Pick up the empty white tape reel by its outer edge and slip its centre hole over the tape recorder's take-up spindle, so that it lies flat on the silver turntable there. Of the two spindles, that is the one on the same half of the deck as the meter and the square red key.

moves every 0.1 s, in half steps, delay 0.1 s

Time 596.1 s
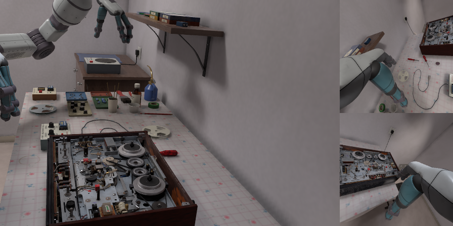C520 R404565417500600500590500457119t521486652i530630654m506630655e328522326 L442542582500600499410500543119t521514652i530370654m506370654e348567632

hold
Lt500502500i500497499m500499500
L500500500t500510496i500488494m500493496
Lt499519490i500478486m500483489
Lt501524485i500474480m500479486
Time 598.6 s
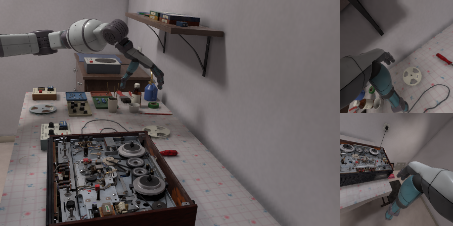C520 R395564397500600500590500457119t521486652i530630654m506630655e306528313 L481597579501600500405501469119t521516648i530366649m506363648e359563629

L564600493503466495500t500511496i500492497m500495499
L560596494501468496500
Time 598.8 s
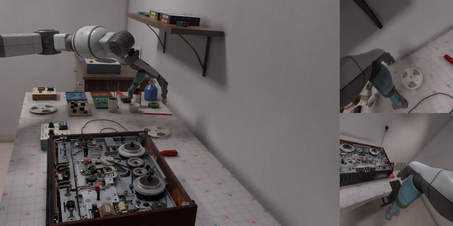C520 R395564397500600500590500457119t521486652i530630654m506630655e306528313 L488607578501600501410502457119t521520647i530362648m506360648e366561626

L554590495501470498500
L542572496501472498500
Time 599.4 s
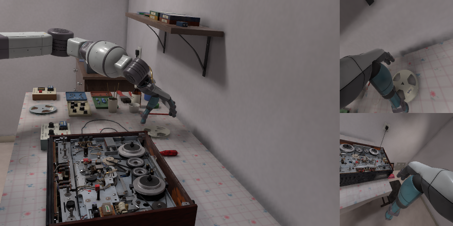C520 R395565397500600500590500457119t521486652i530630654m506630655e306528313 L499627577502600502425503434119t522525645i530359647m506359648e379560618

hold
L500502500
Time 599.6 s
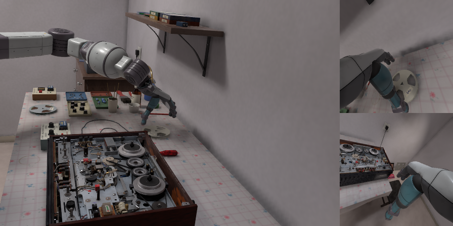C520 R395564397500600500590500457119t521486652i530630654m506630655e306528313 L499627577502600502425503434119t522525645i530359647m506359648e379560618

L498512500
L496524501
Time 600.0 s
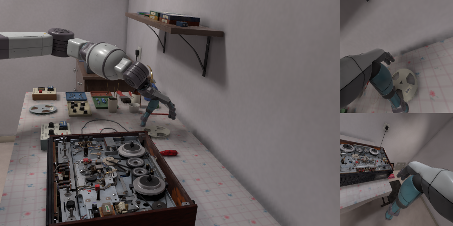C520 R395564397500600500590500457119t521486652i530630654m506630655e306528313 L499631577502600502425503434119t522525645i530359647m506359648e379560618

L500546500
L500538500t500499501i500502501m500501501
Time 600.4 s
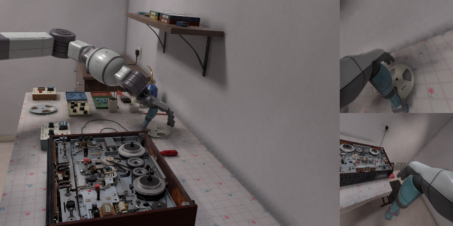C520 R395565397500600500590500457119t521486652i530630654m506630655e306528313 L499640577502600502425503434119t521525645i530360647m506359648e381561617

Lt500500501i500500501m500501501
Lt500499501m500501500
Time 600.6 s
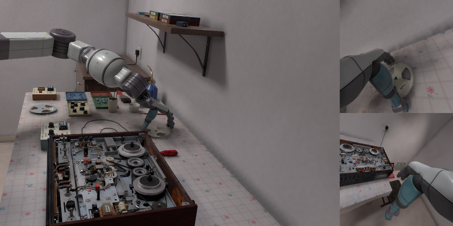C520 R395564397500600500590500457119t521486652i530630654m506630655e306528313 L498641577502600502425503434119t521523646i530360647m506359648e381561617

Lt500499501i500501500m500501501
L502500500t500499500i500503501m500501501
Lt500496502i500506503m500504503
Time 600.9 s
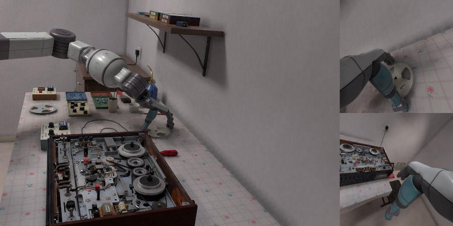C520 R395565397500600500590500457119t521486652i530630654m506630655e306528313 L498641577502600502425503434119t521523647i530361648m506360649e381561617

Li500503502m500505503
Li500504502m500505503
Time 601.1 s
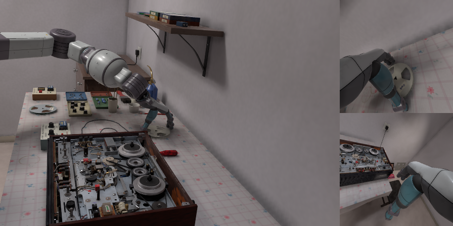C520 R395565397500600500590500457119t521486652i530630654m506630655e306528313 L499641577502600502425503434119t521522647i530365650m506363651e381561617

Lt500496503i500504503m500505503
Lt500496503m500505503
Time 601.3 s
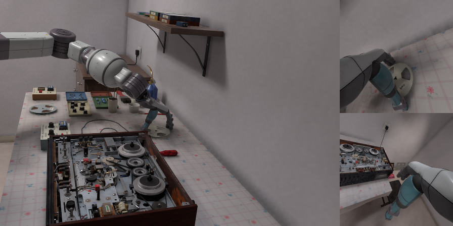C520 R395565397500600500590500457119t521486652i530630654m506630655e306528313 L499641577502600502425503434119t521521648i530365650m506365652e381561617

Lt500495503i500504503m500505502
Lt500492503i500506502m500506501
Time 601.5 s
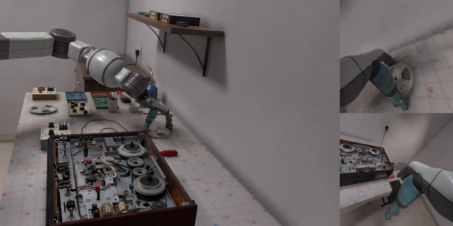C520 R395564397500600500590500457119t521486652i530630654m506630655e306528313 L499640577502600502425503434119t521519650i530368653m506369654e381561617

Lt500491503i500506502m500505500
Lt500491503i500503501m500505500
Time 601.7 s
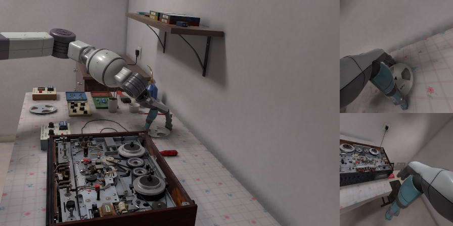C520 R395564397500600500590500457119t521486652i530630654m506630655e306528313 L499640577502600502425503434119t521518650i530371654m506371654e381561617

Lt500496501i500503501m500501500
Lt500494502i500504501m500501501
hold
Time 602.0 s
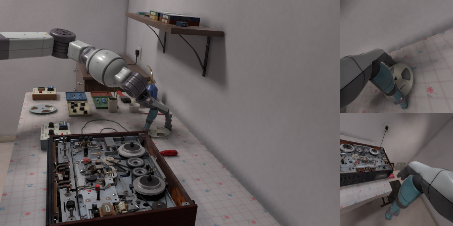C520 R395564397500600500590500457119t521486652i530630654m506630655e306528313 L498640577502600502425503434119t521518651i530373654m506372654e381561617

hold
L500504500i500502501m500501500
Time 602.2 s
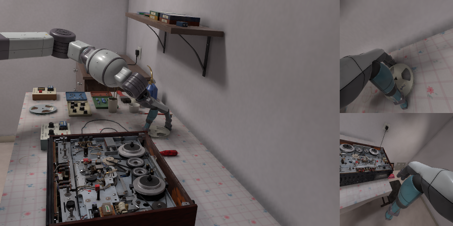C520 R395564397500600500590500457119t521486652i530630654m506630655e306528313 L499640577502600502425503434119t521517651i530374654m506373655e381561617

L500502500
L500500500
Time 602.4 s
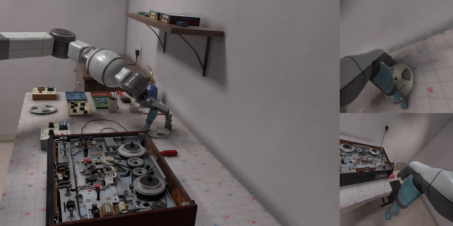C520 R395565397500600500590500457119t521486652i530630654m506630655e306528313 L499640577502600502425503434119t521517651i530373654m506373655e381561617

L500496502
L500488500
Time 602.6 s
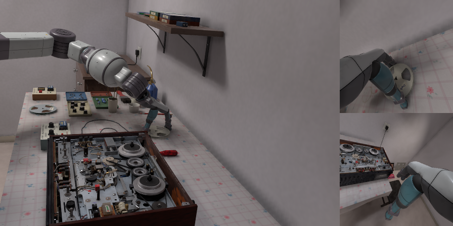C520 R395565397500600500590500457119t521486652i530630654m506630655e306528313 L499640577502600502425503434119t521517651i530373655m506373655e381561617

L499478496
L499462486500504500500
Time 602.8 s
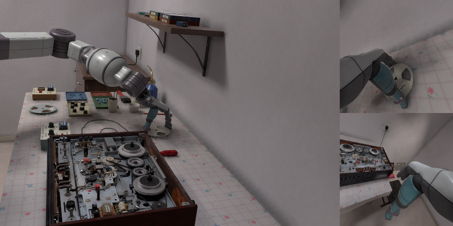C520 R395565397500600500590500457119t521486652i530630654m506630655e306528313 L499639577502600502425503434119t521516651i530373655m506372655e381561617

L500446475500510500500
L500432457500516500500
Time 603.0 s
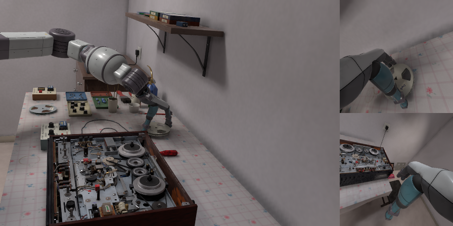C520 R395565397500600500590500457119t521486652i530630654m506630655e306528313 L498632574503600502423503436119t521516651i530373655m506372655e380560618

L500426438500522500500
L502428421500526500500
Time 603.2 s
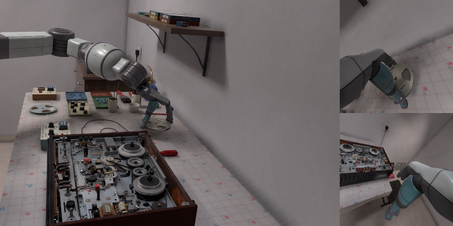C520 R395564397500600500590500457119t521486652i530630654m506630655e306528313 L498625568503600502418504442119t521516651i530373655m506372655e380559618

L500434414500528500500
L501442409500530500500
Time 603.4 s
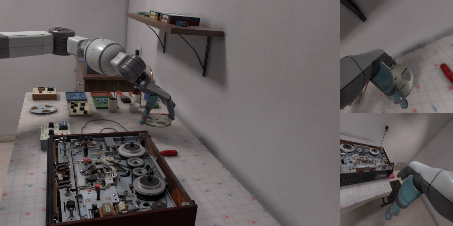C520 R395564397500600500590500457119t521486652i530630654m506630655e306528313 L498618559503600502413504451119t521516651i530373655m506372655e382557616

L500448407500532500500e522490482
Re502504500 L499454403499532502500e528492479
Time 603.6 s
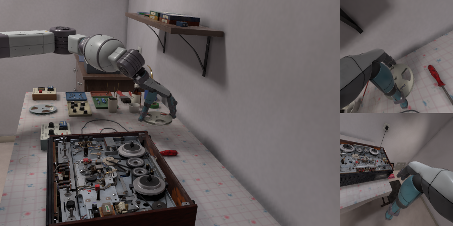C520 R395565397500600500590500457119t521486652i530630654m506630655e306528313 L498613552504600502409504459119t521516651i530373655m506372655e383557616

L501456401499534502500
L503460401498534500500
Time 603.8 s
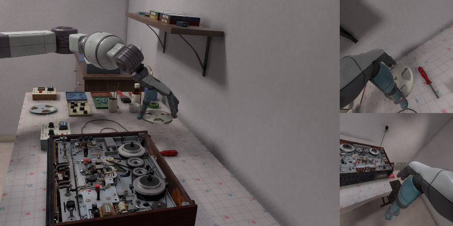C520 R395564397500600500590500457119t521486652i530630654m506630655e307529313 L498607539503600501404503473119t521516651i530373655m506372655e387555612

L500462399500536500500
L500464399500536500500
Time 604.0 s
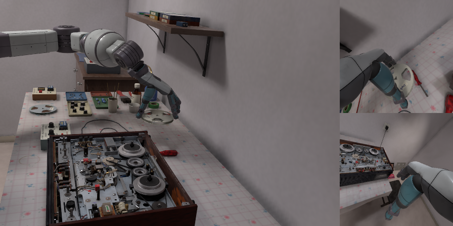C520 R395565397500600500590500457119t521486652i530630654m506630655e307529313 L498603528503600501401504486119t521516651i530373655m506372655e391553609

L500468397498538500500e536488469
L500472397498538500500
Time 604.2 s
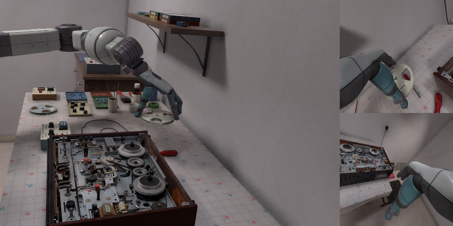C520 R395565397500600500590500457119t521486652i530630654m506630655e307529313 L498600517504600501400504499119t521516651i530373655m506372655e395551605

L500476397498538500500
L501476395498538500500
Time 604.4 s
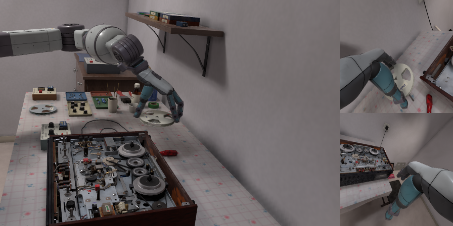C520 R395564397500600500590500457119t521486652i530630654m506630655e307529313 L498597507503600500401503513119t521516651i530373655m506372655e399549601

L501478395498538500500
L501478395498538500500e542488451
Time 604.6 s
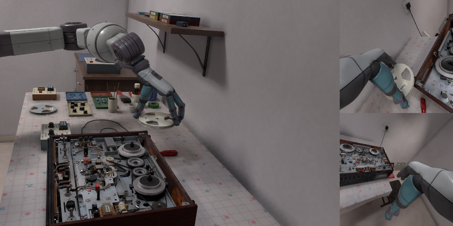C520 R395564397500600500590500457119t521486652i530630654m506630655e307529313 L498595495503600500404503527119t521516651i530373655m506372655e403547596

L501482395498538500500e541494449
L501486393498538500500
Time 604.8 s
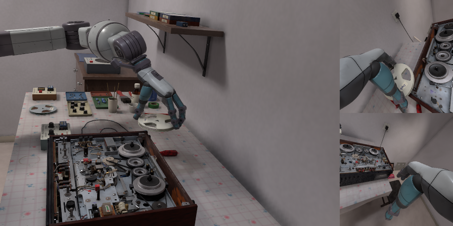C520 R395564397500600500590500457119t521486652i530630654m506630655e307529313 L498593487503600499407503537119t521516651i530373655m506372655e405547594

L501486393498536499500t501494502
L501486393500534498500
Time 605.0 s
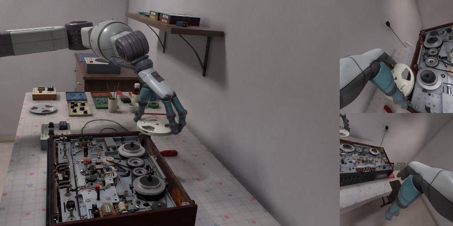C520 R395565397500600500590500457119t521486652i530630654m506630655e307529313 L498591473503600498415503552119t521516651i530373655m506372655e412545584

L501488393500534500500e541496432
L501492393498534500500
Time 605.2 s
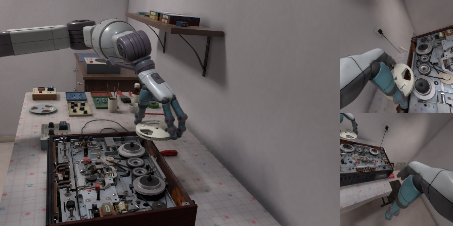C520 R395564397500600500590500457119t521486652i530630654m506630655e307529313 L498590462503600499422503563119t522516651i530373654m506372655e416543577

L501498395498532500500
L501498395498530500500
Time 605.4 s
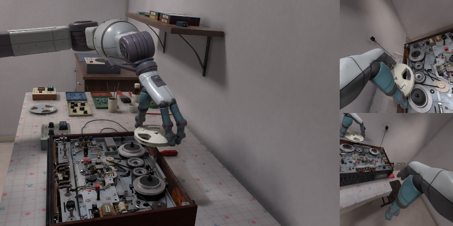C520 R395565397500600500590500457119t521486652i530630654m506630655e307529313 L498589451502600498430503572119t522516651i530373654m506372655e420543569

L501498393500528500500e536500419
L500504391500526498500e533508414
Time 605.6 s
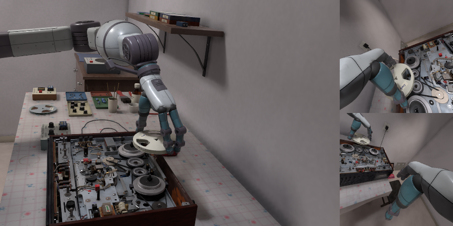C520 R395564397500600500590500457119t521486652i530630654m506630655e307529313 L498589439502600498438503578119t522516651i530373654m506372655e424543560

L499512395500524498500e530510412
L500518407498518500500e524514422
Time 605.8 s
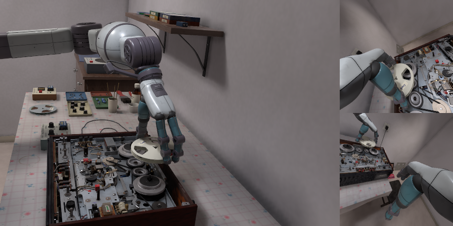C520 R395564397500600500590500457119t521486652i530630654m506630655e307528313 L498590428502600498446503584119t522516651i530373654m506372655e427544550

L500526422498512500500
L500530449
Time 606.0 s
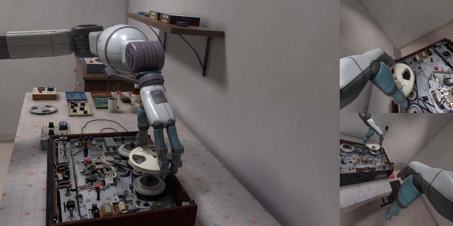C520 R395565397499600500590501457119t521486652i530630654m506630655e307529313 L498593420501600498450503586119t522516651i530373654m506372655e430546543

L501520471500504498500
L501514494
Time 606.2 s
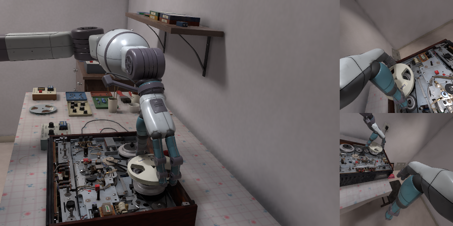C520 R395565396500600500590500457119t521486652i530630654m506630655e307529313 L498595416502600498451503587119t522516651i530373654m506372655e430546540

hold
L500500502
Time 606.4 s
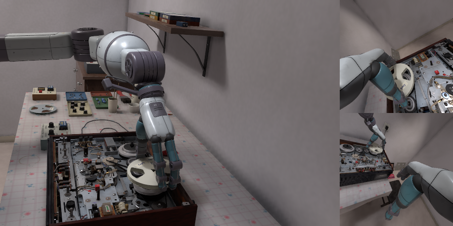C520 R395564397500600500590500457119t521486652i530630654m506630655e307529313 L498596416502600497451503587119t522516651i530373654m506372655e430546540

hold
L498500500498498500500
L495502503t499495501m501502500
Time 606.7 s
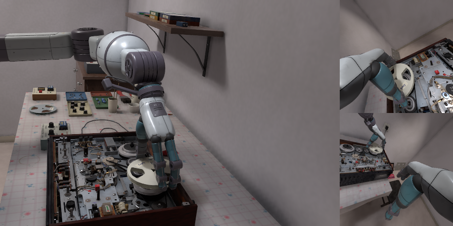C520 R395565397500600500590500457119t521486652i530630654m506630655e307529313 L498596416502600497451503587119t522516651i530373654m506372655e430547540

L491502504496498501500
L491502504497500503500
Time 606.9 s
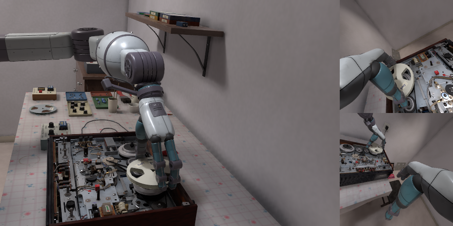C520 R395565397500600500590500457119t521486652i530630654m506630655e307529313 L497596416502600496450504587119t522516651i530373654m506372654e430547541

L495504503
L499506502
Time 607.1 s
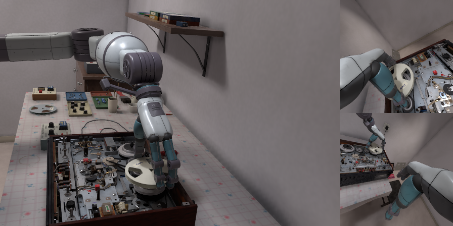C520 R395564397500600500590500457119t521486652i530630654m506630655e307529313 L496596416501600495450505587119t521516651i530373654m506372654e430547542

L498508500
L498508500
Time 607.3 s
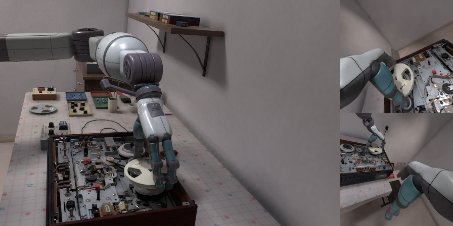C520 R395565397500600500590500457119t521486652i530630654m506630655e307529313 L496597417500600495450504587119t521516651i530373655m506372654e430547542

L500510500
L500512500
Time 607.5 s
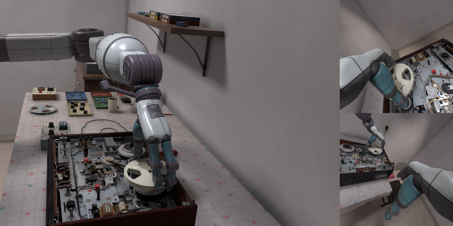C520 R395565397500600500590500457119t521486652i530630654m506630655e307529313 L496598417500600495450505587119t521516651i530373655m506372654e430548542

L500516500
L500514500
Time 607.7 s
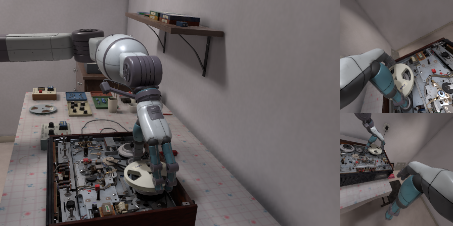C520 R395565397500600500590500457119t521486652i530630654m506630655e307529313 L496599417500600495450504587119t521516651i530373655m506372654e430548542

L500510500
L500504500
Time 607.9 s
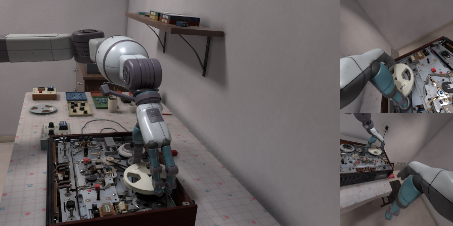C520 R395565397500600500590500457119t521486652i530630654m506630655e307529313 L496601417500600495450504587119t521516651i530373654m506372654e430549542

L500502500
Lt501495502m500502500
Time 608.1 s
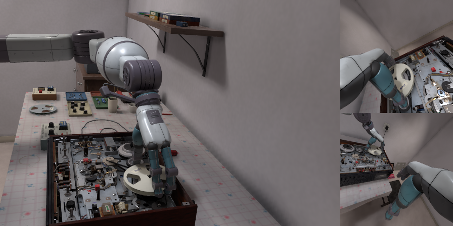C520 R395565397500600500590500457119t521486652i530630654m506630655e307529313 L496601417500600495450504587119t521516651i530373655m506372654e430549542

hold
Lt501496501i499502500
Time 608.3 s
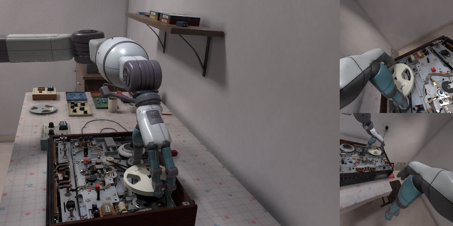C520 R395564397500600500590500457119t521486652i530630654m506630655e307529313 L496601417500600495450504587119t521516651i530373655m506373654e430549542

Lt500498500i500501500m500501500
Lt499500500i500499500m500499500
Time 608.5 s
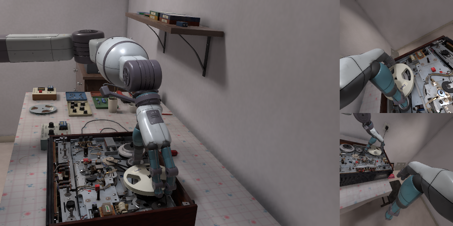C520 R395564397500600500590500457119t521486652i530630654m506630655e307529313 L496601417500600495450504587119t522516651i530374655m506373654e430549542

Lt499500500
Lt500500501i500497499m500498500
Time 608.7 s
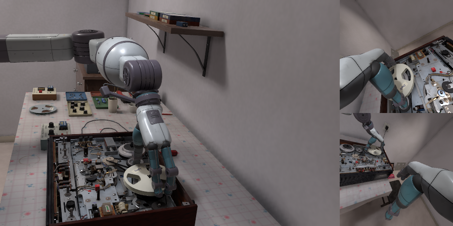C520 R395565397500600500590500457119t521486652i530630654m506630655e307529313 L496601416500600495450505587119t521517650i530374655m506373654e430549542

Lt501500500i500497499m500498500
Lt500502499i500495498m500496499
